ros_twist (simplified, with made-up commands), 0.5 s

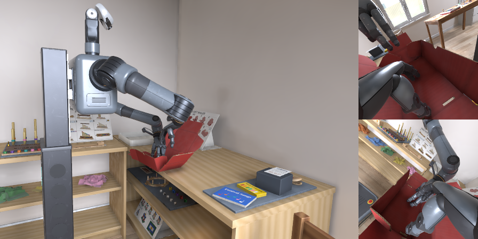R 450 6 900, -7 -3 -100, -10 99 -2, 75, tips 17 1 124, 28 93 125, 6 93 125, -13 40 67. L 438 131 780, -23 -4 -97, -2 100 -4, 79, tips 17 1 124, 28 -95 125, 6 -95 124, -13 -40 67. Base. Camera -182 -1169 1216, 51 85 -13, 86 -51 3

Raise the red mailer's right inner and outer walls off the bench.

right_twist: {linear: {x: -0.002, y: 0.032, z: -0.125}, angular: {x: 0.00, y: 0.01, z: 0.00}}
right_gripper: {position: 0.060}
right_thumb: {thumb_x: 0.000, thumb_y: 0.011, thumb_z: 0.000}
right_index: {index_x: -0.001, index_y: -0.015, index_z: -0.001}
right_middle: {middle_x: 0.000, middle_y: -0.015, middle_z: 0.000}
right_ring: {ring_x: 0.000, ring_y: 0.000, ring_z: 0.000}
left_twist: {linear: {x: 0.000, y: 0.000, z: 0.000}, angular: {x: 0.00, y: 0.00, z: 0.00}}
left_gripper: {position: 0.078}
left_thumb: {thumb_x: 0.000, thumb_y: 0.000, thumb_z: 0.000}
left_index: {index_x: 0.000, index_y: 0.000, index_z: 0.000}
left_middle: {middle_x: 0.000, middle_y: 0.000, middle_z: 0.000}
left_ring: {ring_x: 0.000, ring_y: 0.000, ring_z: 0.000}
cmd_vel: {linear: {x: 0.000, y: 0.000}, angular: {z: 0.000}}
